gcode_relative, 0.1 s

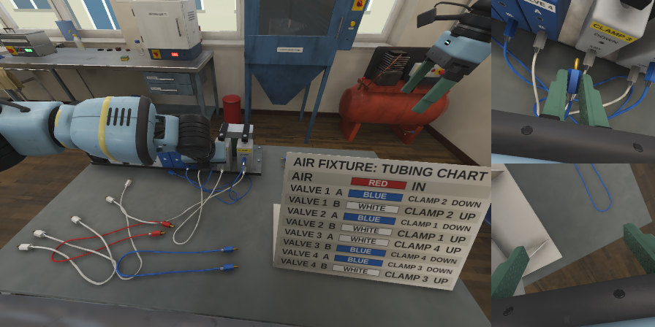R 621 -363 1191, 6 17 -98, 95 -31 0, 110. L 564 152 978, 50 6 -86, 13 -99 1, 15. Base. Head 5 44. Camera 169 7 1369, 72 6 -69, 9 -100 0

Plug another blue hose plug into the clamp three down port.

T2 G91 G1 X5.6 Y-4.7 Z-5.9 A0.1 B0.0 C-1.6 S0.2
